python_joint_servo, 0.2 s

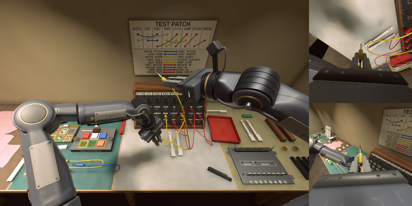R joints 65 35 124 110 121 -42 21, 424 -49 503, 64 69 -34, 73 -68 0, 12. L joints 15 54 57 99 132 -61 110, 428 -20 158, -8 -34 -94, 76 -63 16, 12. Torso joints 545. Base. Head 0 42. Camera 56 -1 745, 74 0 -67, 0 -100 0
right.servo_j([1.141, 0.607, 2.172, 1.915, 2.117, -0.735, 0.375])
right.gripper.move(0.012)
left.servo_j([0.254, 0.936, 1.002, 1.734, 2.300, -1.061, 1.924])
left.gripper.move(0.012)
torso.move(0.545)
base.move(0.000, 0.000, 0.000)
head.move(-0.002, 0.733)

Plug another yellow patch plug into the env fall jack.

right.servo_j([1.256, 0.618, 2.192, 1.956, 2.107, -0.825, 0.387])
right.gripper.move(0.000)
left.servo_j([0.228, 0.912, 1.008, 1.706, 2.191, -1.058, 1.875])
left.gripper.move(0.000)
head.move(-0.004, 0.733)
